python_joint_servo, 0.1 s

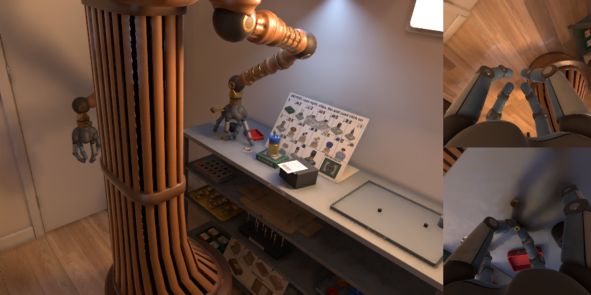R joints -3 78 -125 88 77 -55 88, 499 157 818, 0 0 -100, 98 19 0, 9, tips 0 -15 179, 116 0 177, 0 14 179, -123 0 175. L joints 44 44 127 102 -35 -76 20, -115 559 702, 0 0 -100, 99 17 0, 30, tips 0 25 179, 24 0 179, 0 -25 179, -25 0 179. Torso joints 483. Base. Camera -652 -1023 1589, 60 66 -45, 76 -65 5
right.servo_j([-0.054, 1.360, -2.178, 1.539, 1.335, -0.967, 1.539])
right.gripper.move(0.009)
right.move_thumb(0.000, -0.015, 0.179)
right.move_index(0.116, 0.000, 0.177)
right.move_middle(0.000, 0.014, 0.179)
right.move_ring(-0.123, 0.000, 0.175)
left.servo_j([0.771, 0.760, 2.210, 1.788, -0.604, -1.324, 0.343])
left.gripper.move(0.030)
left.move_thumb(0.000, 0.025, 0.179)
left.move_index(0.024, 0.000, 0.179)
left.move_middle(0.000, -0.025, 0.179)
left.move_ring(-0.025, 0.000, 0.179)
torso.move(0.483)
base.move(0.000, 0.000, 0.000)

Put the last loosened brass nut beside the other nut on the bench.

right.servo_j([-0.053, 1.360, -2.179, 1.540, 1.333, -0.965, 1.541])
right.gripper.move(0.000)
right.move_thumb(0.000, -0.014, 0.178)
right.move_index(0.115, 0.000, 0.177)
right.move_middle(0.000, 0.013, 0.178)
right.move_ring(-0.124, 0.000, 0.175)
left.move_index(0.025, 0.000, 0.179)
left.move_middle(0.000, -0.024, 0.179)
left.move_ring(-0.024, 0.000, 0.179)
